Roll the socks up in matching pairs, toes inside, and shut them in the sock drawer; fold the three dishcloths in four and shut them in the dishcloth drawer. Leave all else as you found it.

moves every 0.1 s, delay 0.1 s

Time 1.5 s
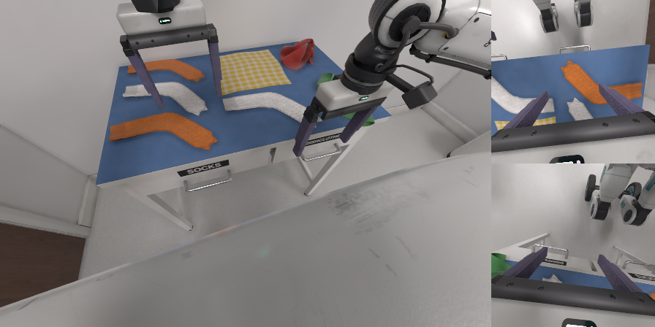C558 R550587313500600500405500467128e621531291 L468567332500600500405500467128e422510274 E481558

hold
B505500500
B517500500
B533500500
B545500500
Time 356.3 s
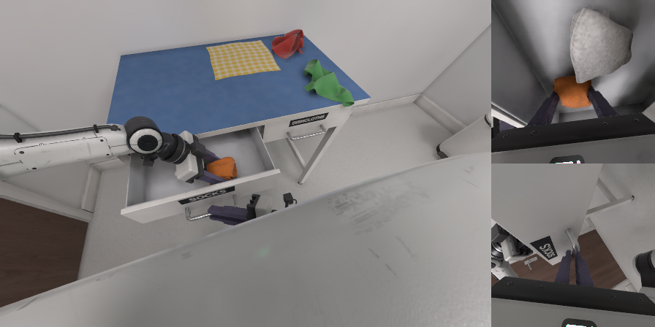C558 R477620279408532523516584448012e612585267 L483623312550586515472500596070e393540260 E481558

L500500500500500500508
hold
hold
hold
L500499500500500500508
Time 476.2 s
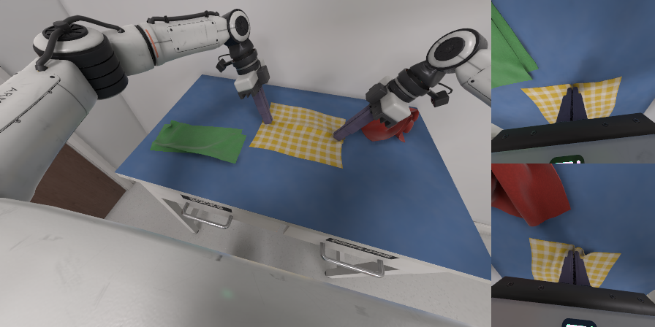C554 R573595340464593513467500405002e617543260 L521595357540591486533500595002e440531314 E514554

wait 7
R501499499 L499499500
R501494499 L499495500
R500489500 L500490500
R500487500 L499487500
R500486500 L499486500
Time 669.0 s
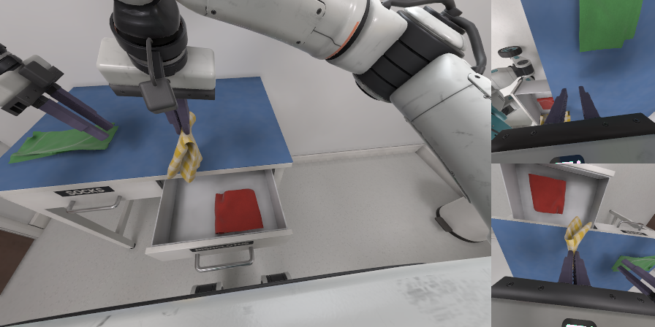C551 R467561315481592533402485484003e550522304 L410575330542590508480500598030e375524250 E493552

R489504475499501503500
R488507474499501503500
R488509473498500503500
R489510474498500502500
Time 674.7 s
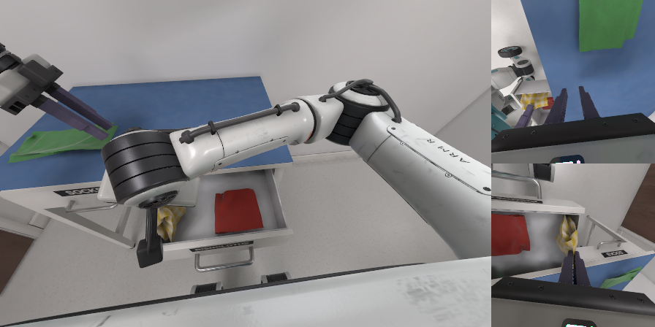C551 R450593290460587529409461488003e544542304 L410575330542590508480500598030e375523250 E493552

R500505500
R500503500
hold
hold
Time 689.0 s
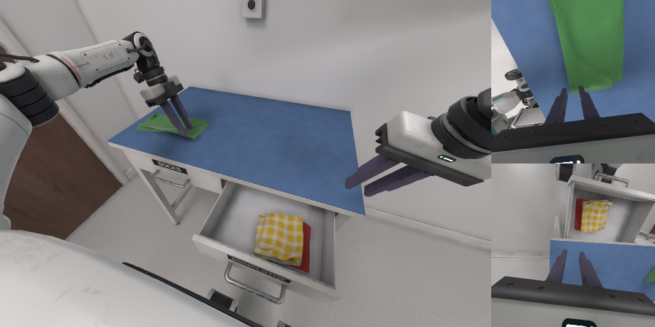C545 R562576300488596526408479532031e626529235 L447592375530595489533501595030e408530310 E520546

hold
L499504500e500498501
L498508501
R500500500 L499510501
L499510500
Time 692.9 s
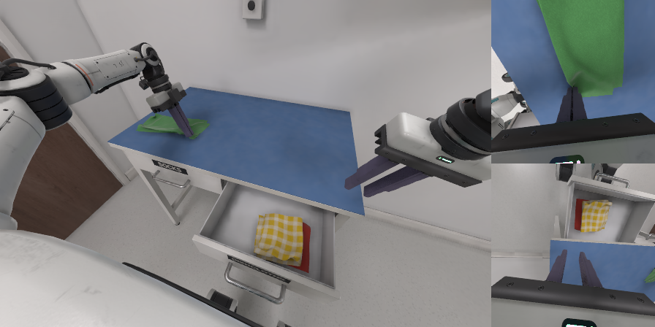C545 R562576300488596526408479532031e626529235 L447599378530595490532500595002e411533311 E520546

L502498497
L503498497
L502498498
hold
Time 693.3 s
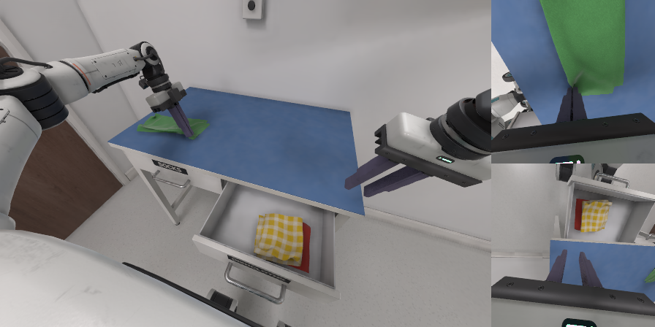C545 R562576300488596526408479532031e626529235 L448598377529595490532500595002e410532311 E520546

L501500499
hold
hold
hold
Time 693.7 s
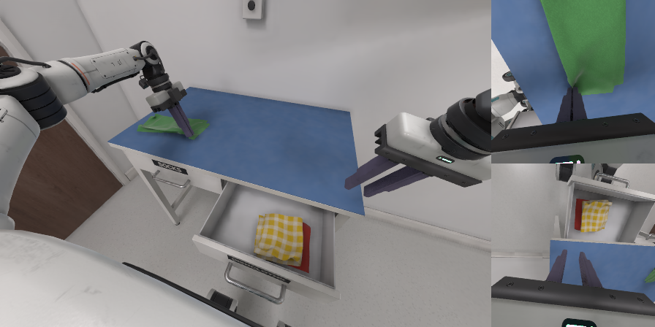C545 R562576300488596526408479532031e626529235 L448598377529595490532500595002e410532311 E520546

R504500501501500502500 L505500499
R508501502502501503500 L510500498
R510501502503501504500 L514500497500499499500
R511501502503500505500 L516500496500498499500
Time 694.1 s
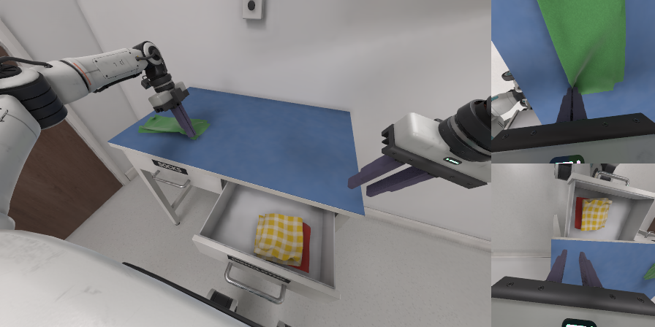C545 R564577300485595528409476533031e627530232 L451598376529595490532500595002e410532311 E520546

R513501503503500506500 L517500495500498499500
R515502503503501506503 L518500495500498499500
R515502503504501506500 L518500495499498499500
R515501504504501506500 L519500496
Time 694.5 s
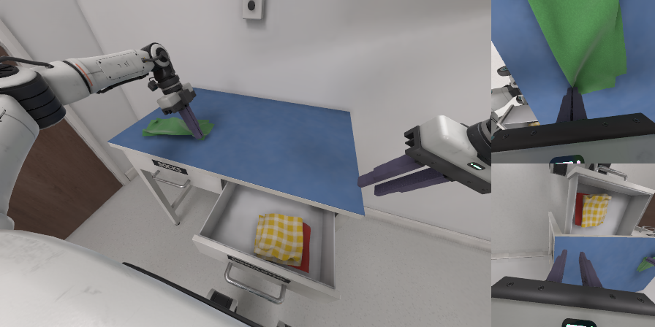C545 R570577302477591533412466532032e631534224 L459598374531595491529500596002e410532311 E520546

R516501504504501506500 L520500495500499499500
R516502504504500507500 L521500494500498499500
R516501504504500507500 L522499494500497499500
R516502504504501507500 L524500494500498499500
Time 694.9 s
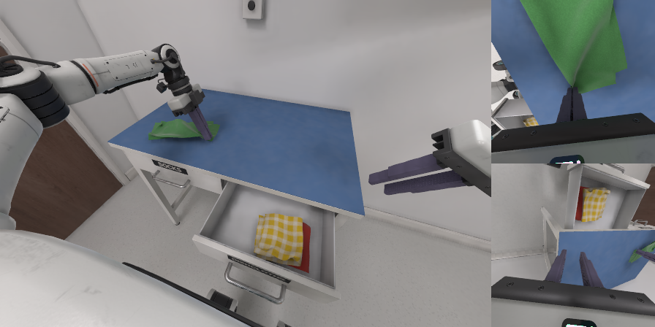C545 R577578304468586539416455530034e633537214 L468598372532594491526500596002e411532311 E520546

R515502504504501506500 L525500493500498499500
R515502504504501506503 L526500493500498499500
R514502504504501506500 L526500493500498499500
R514502504504501506500 L527500493499498499500e510495503
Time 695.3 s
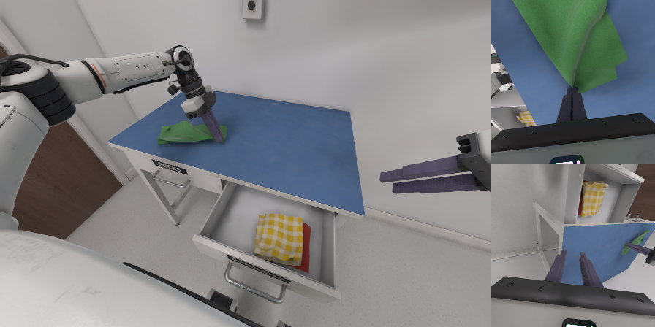C545 R584579305460580544421445528034e634540206 L479597369533594492523500597002e414531312 E520546

R513502504503501506500 L527500493499498499500e512495504
R512503505503501506500 L526500493500498499500
R512504505503501505500 L527500492500498499500
R513504505504501505500 L527499493500498499500
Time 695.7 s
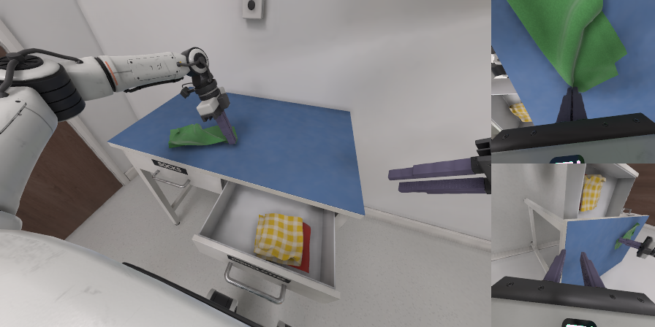C545 R590579307453574549427437526037e635541202 L491597365534594493520500598002e418530314 E520546

R513505505504501506500 L526500493500498499500
R513505506503502506500 L525500493500498499500
R512505507503502506500 L524500493
R512505506503501506500 L523500494500498499500
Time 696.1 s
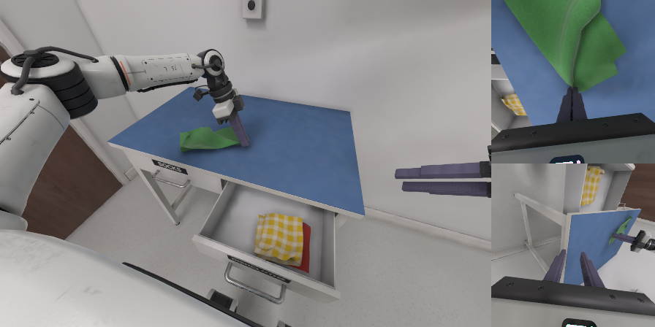C545 R596582310448567554434429524037e634543199 L503597362536593494517500599002e423529315 E520546

R512505505504501506500 L522500494
R510506505503501505500e500500500 L521500494500498499500
R510506505503501505500 L520500495
R509504506503501505500 L518500495500499500500
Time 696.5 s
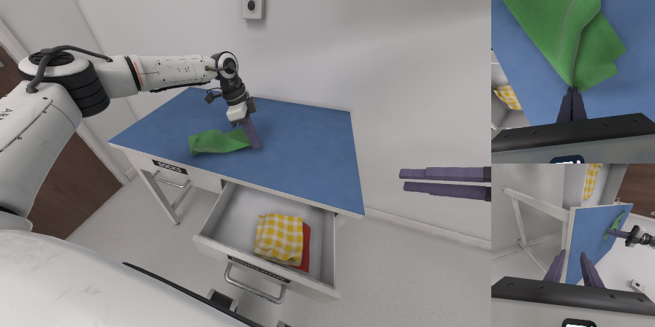C545 R601584313443559557441422521037e634545199 L513597360537593495514500599002e429529317 E520546

R509505504502501504500 L516500496500499500500
R508503504502501503500 L514500497500499499500
R506503503502501503500 L511500497500499499500
R504502503501501502500 L509500497
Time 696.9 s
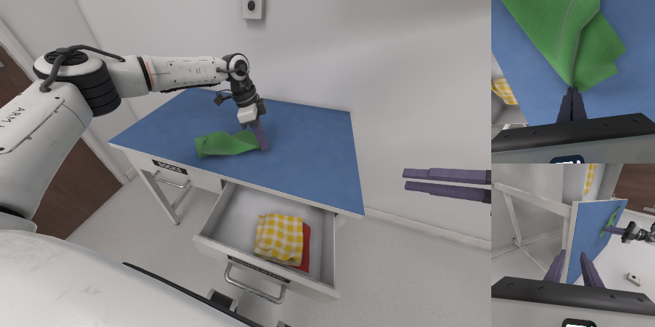C545 R604586314441554560445418519037e634546199 L519598358537593495513500599002e434529317 E520546

L505499498
R501500500 L502500500
hold
L500500500
E498501
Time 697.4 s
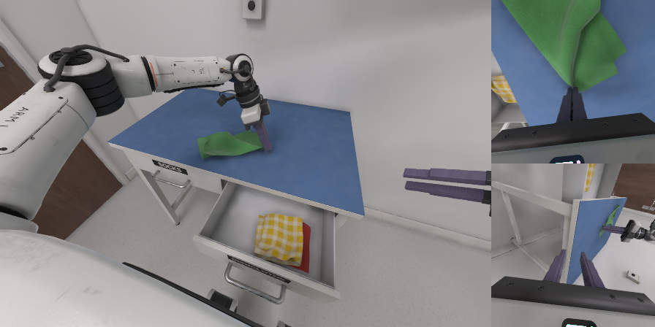C545 R605586315440552561447417519037e634547200 L521597357537593495513500599002e435529317 E520546

E481504
E452511
E423517
E409520
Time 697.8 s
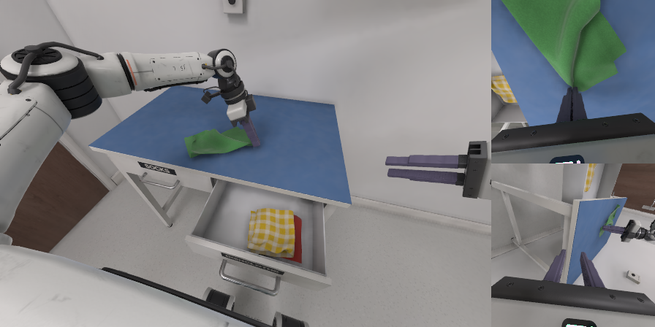C547 R594586327433552553445417513037e636546216 L506597359538593500501500600002e425528309 E513547

E417518
E444512
hold
hold
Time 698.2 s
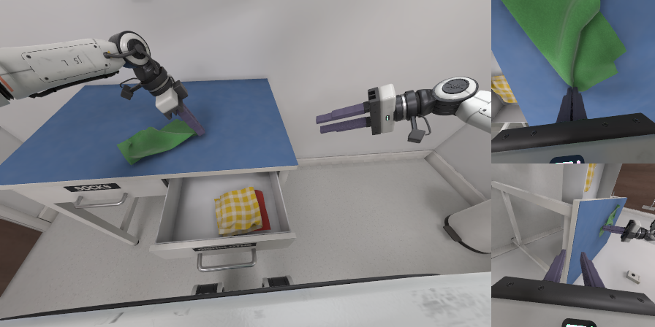C551 R556584352420552529444417494037e632544261 L462595354536593512468500595002e402526280 E494551

hold
hold
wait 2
L507500501
L515500501
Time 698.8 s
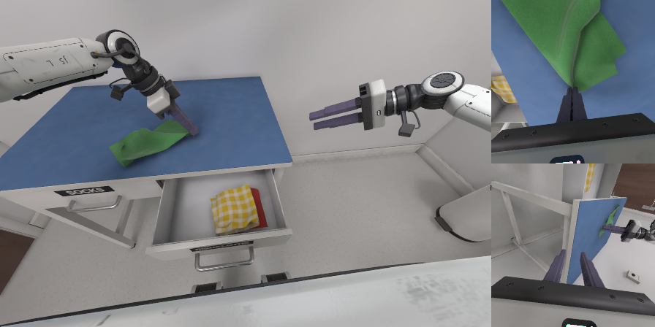C551 R553584353419552527444417493037e631544264 L459595353535593513466500594002e401526278 E493552

L521501501500501499500
L523500501500502499500
L524500501500502499500
L525501501501502500500
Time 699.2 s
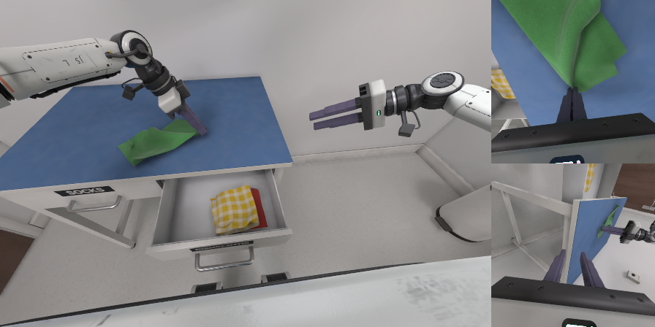C551 R553584353419552527444417493037e631544264 L468595353536592512468501595002e405526281 E493552

L525501501501502499500
L524500501500502499500
L523500500
L522501500500501499500
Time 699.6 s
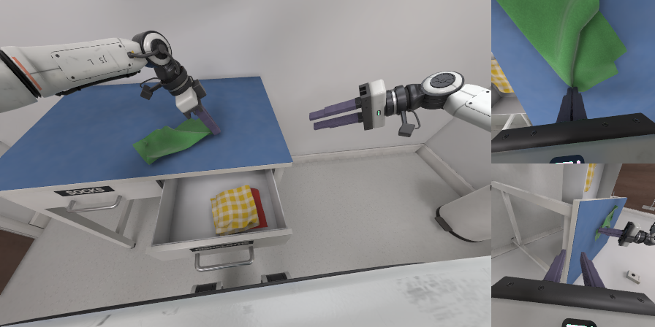C551 R553584353419552527444417493037e631544264 L479595354538592511471500596002e412527284 E493552

L520501500501502499500
L520500499
L520500499500501499500
L520500499500502499500
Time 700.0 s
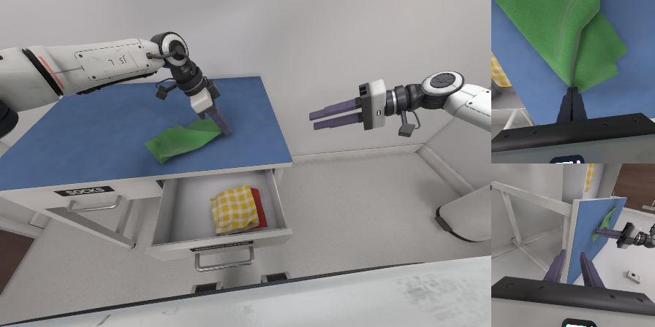C551 R553584353419552527444417493037e631544264 L488595354538592511473500596002e417527287 E493552

L520501498
L520500498501502500500
L519500497
L519500497500502499500
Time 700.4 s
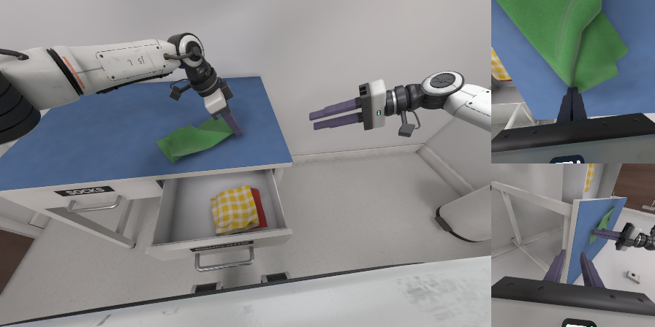C551 R553584353419552527444417493037e631544264 L497595353539591510476500597002e423527289 E493552

L520500496500503499500
L520500496
L519500495500502499500
L519500494500502499500
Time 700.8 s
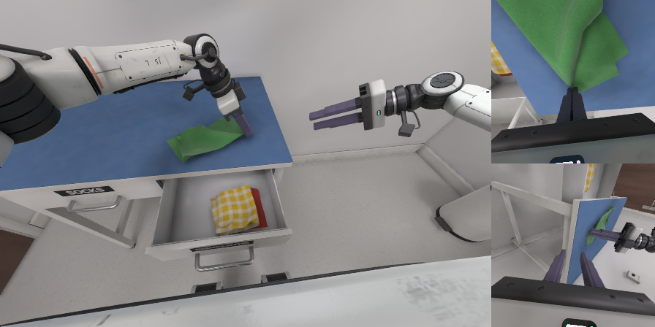C551 R553584353419552527444417493037e631544264 L505595352540591508479500598002e429528290 E493552

L519500494500502499500
L519500493500503499500
L519500491500503499500
L519500489500502500500
